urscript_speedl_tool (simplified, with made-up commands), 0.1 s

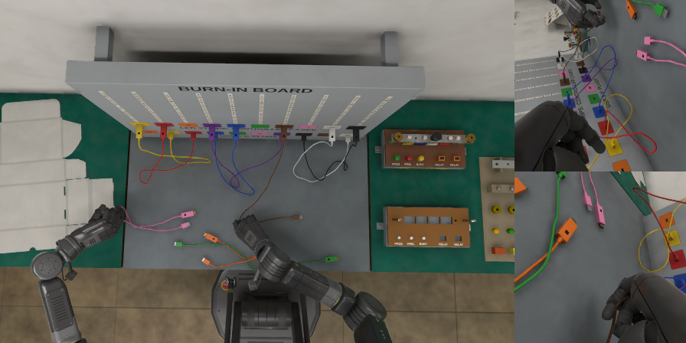R -7 1244 -23, 18 94 29, -86 0 51, 17, tips 17 24 106, 17 69 108, 6 44 75, -10 40 66, -21 39 60. L -421 1112 33, 1 59 81, -100 1 1, 17, tips 15 -24 124, 15 -69 125, 6 -43 74, -10 -40 66, -21 -39 60. Base. Camera 1275, 1 99 13, 100 -1 0

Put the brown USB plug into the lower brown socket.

right: speedl(in_tool([-0.058, -0.009, -0.140, 0.12, -0.11, 0.24]), a=5)
right: rq_move(209)
right: set_thumb([0.000, 0.000, 0.000])
right: set_index([0.000, 0.000, 0.000])
right: set_middle([0.000, 0.000, 0.000])
right: set_ring([0.000, 0.000, 0.000])
right: set_little([0.000, 0.000, 0.000])
left: speedl(in_tool([0.000, 0.000, 0.000, 0.00, 0.00, 0.00]), a=5)
left: rq_move(211)
left: set_thumb([0.000, 0.000, 0.000])
left: set_index([0.000, 0.000, 0.000])
left: set_middle([0.000, 0.000, 0.000])
left: set_ring([0.000, 0.000, 0.000])
left: set_little([0.000, 0.000, 0.000])
set_base([0.000, 0.000, 0.00])
